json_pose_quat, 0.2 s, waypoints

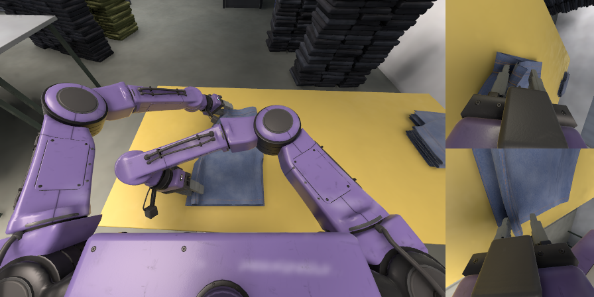R 268 96 838, -1 -54 -84, -1 -84 54, 43. L 666 -19 830, 41 -66 -62, -1 -69 73, 43. Base. Head 0 58. Camera 119 0 1342, 53 0 -85, 0 -100 0
{"right": {"position": [0.268, 0.096, 0.838], "rotation": [0.279, 0.960, -0.005, -0.003], "gripper": 0.043}, "left": {"position": [0.666, -0.019, 0.830], "rotation": [0.388, 0.897, 0.080, 0.196], "gripper": 0.043}, "base": [0.000, 0.000, 0.000], "head": [-0.002, 1.010]}

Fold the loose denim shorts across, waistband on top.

{"right": {"position": [0.268, 0.113, 0.838], "rotation": [0.230, 0.973, -0.005, -0.004]}, "left": {"position": [0.666, -0.003, 0.832], "rotation": [0.348, 0.913, 0.071, 0.200], "gripper": 0.046}}
